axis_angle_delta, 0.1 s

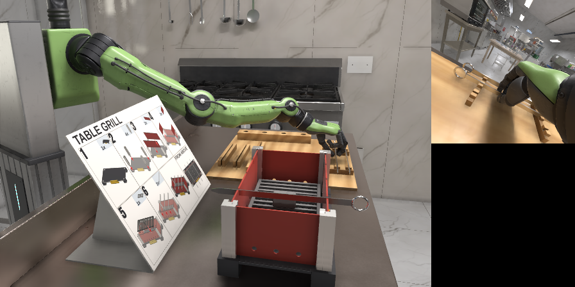R 577 -714 908, 24 -26 -93, 42 -84 34, 6, tips 15 36 125, 23 56 126, 6 57 126, -10 40 66. Base. Camera -579 -1197 1318, 72 63 -30, 65 -76 -2

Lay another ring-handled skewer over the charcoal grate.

position: 0.0 0.0 0.0; rotation: -0.91 -0.12 -0.39 0.1; gripper: 0.0; thumb: 0.0 0.5 0.0; index: 0.0 -0.6 0.0; middle: 0.0 -0.5 0.0; ring: 0.0 0.0 0.0
base: 0.0 0.0 0.0
